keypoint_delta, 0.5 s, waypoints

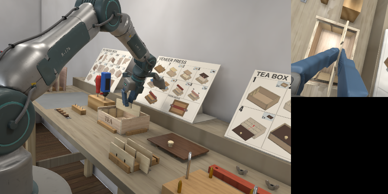R -60 296 1132, -26 91 32, 78 0 63, 3. Base. Camera 398, 2 22 98, 100 -9 0

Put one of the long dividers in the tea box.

R500541498501499503494499497 B500500500
